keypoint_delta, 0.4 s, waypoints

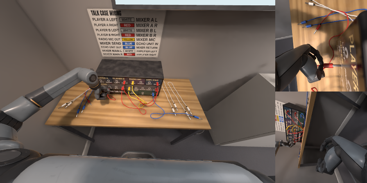R 147 703 -43, -95 -20 24, 12 49 87, 13, tips 17 26 108, 26 67 109, 6 44 75, -13 41 67. L -217 549 400, 61 73 32, 62 -68 38, 0, tips 16 -33 107, 24 -47 109, 6 -45 63, -13 -42 56. Base. Head 2 52. Camera 1439, 0 79 61, 100 0 0

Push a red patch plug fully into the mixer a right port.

R500500500t500499501i500500500m500500500r500500499 L494495500503496502503496502t503489495i499510492m500500500r500500500 B500500500 E499500
